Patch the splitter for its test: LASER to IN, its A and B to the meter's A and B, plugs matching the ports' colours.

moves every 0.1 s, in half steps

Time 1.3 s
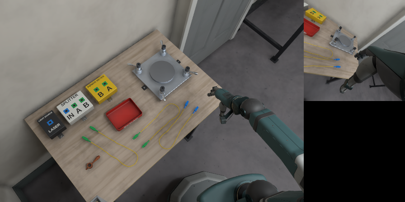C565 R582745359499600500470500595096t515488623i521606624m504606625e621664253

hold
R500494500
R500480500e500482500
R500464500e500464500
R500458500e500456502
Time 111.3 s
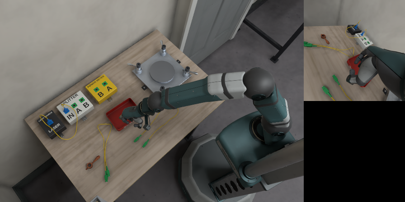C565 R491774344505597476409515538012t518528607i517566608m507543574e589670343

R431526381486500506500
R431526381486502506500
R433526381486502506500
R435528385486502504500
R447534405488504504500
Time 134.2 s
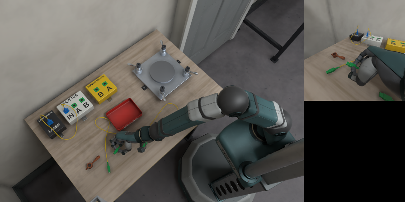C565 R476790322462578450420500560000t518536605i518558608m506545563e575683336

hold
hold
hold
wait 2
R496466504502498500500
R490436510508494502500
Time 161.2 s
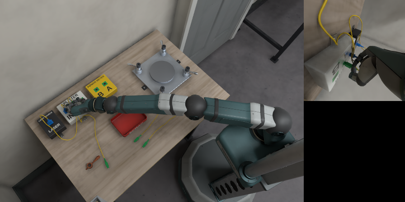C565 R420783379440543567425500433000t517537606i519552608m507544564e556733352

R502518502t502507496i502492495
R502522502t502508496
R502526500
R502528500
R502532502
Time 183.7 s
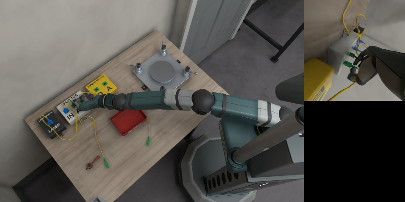C565 R429783386438534571425500434002t518534607i519559608m507543574e562727355

Rt500501500i500495500
R502502500t500501500i500495500
R500502502t500502500i501495500
R500502504t500503500i501495500
R500506504t500499499i500499499
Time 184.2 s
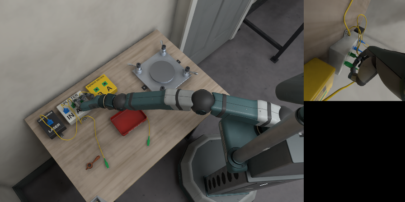C565 R429783386438534571425500434000t518535607i519554609m507543574e562728355

R500508504t500503498i500496498m500500499
R500512502t501506496i501494496m500500497
R500516500t501508496i502493496
R502520500m500500497
R502522500m500500497
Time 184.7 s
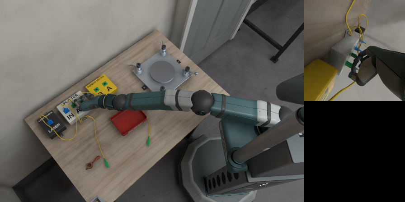C565 R428784386438534571425500434000t518537605i521553608m507543571e562729355

R502522502i500493496m500500497
R502524502m500500497
R502524502
Rt501506498m500500497
R502514502
R502506502m500500497
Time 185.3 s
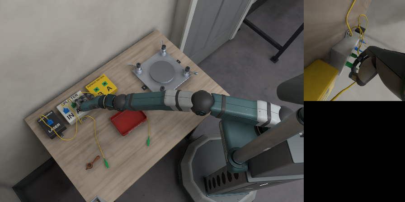C565 R429784386438534571425500434000t517538606i519553607m507543566e562730355

R502498502
R502494502
R500492502t501505497m500501499
hold
hold
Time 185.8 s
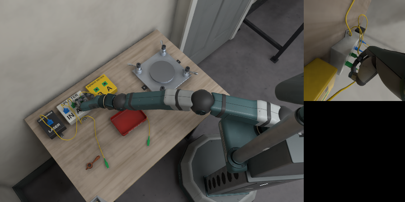C565 R429784387438534571425500434000t518538606i519552607m507544563e562728355

hold
hold
hold
hold
hold
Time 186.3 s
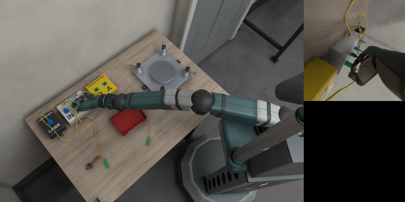C565 R429784387438534571425500434000t519537606i519552607m507544563e562728355

hold
hold
Rt500503498i501496498
R500498500t500501500i500499500
R500500500t500498500i500502500
R504500498t499496501i499504500
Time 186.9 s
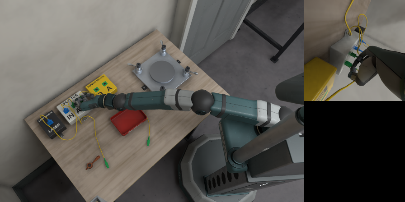C565 R429784387438534571425500434000t519536606i519553607m507544563e562729355

R514492484t499492500i498511500m500500502
R526486470500496500500t499498500i499505500m500499505
R534480462500496500500t499493500i499509500m500499507
R536478460500496498500t499497500m500499507
R538470460500496498500m499500505
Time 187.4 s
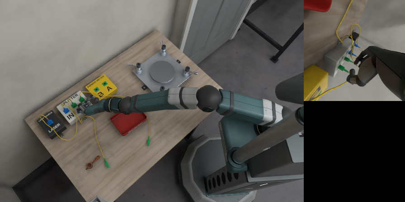C565 R436779378436534569427500432011t518528606i518565607m507543571e565714353

R538464460500496500500m499500504
R524476474
hold
hold
hold
